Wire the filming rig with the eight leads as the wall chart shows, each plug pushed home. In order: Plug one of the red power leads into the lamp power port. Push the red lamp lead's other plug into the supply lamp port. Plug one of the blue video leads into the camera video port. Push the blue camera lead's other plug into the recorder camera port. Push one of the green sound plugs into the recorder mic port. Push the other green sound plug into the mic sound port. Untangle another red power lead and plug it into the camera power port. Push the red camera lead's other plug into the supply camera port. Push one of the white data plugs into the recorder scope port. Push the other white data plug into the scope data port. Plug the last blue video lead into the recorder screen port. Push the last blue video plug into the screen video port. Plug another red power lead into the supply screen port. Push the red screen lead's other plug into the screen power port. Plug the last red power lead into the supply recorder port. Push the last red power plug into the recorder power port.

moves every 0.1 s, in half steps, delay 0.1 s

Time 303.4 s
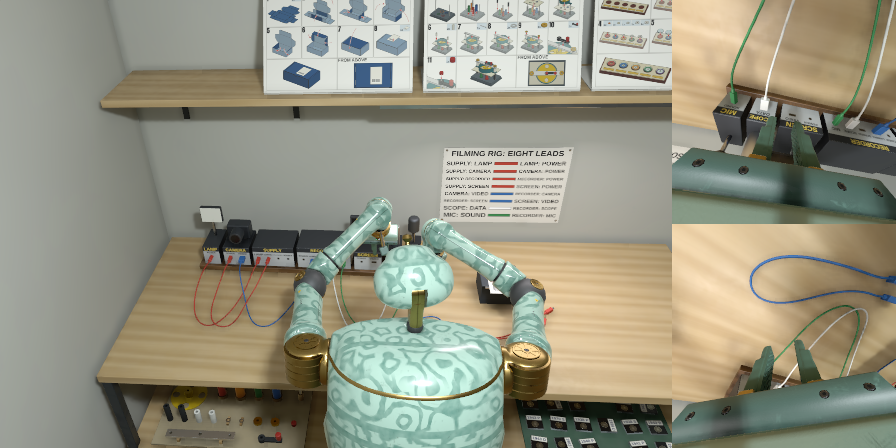C535 R546788587478597512422490439030e614762543 L519781620503594535401499511023e468761559

B494486543
B492483555
B491480564
B490478571
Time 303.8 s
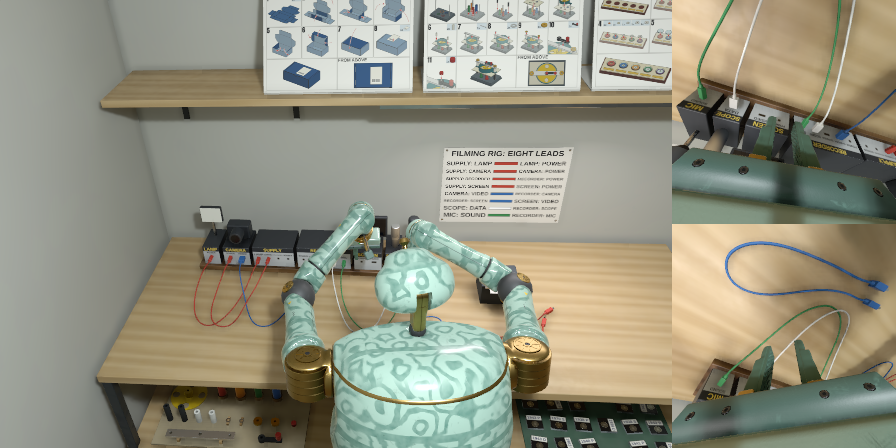C535 R532788585476597509431490429030e608762549 L501781614498594535400499497023e460761548

B490476575
B490477573
B491479568
B492481561
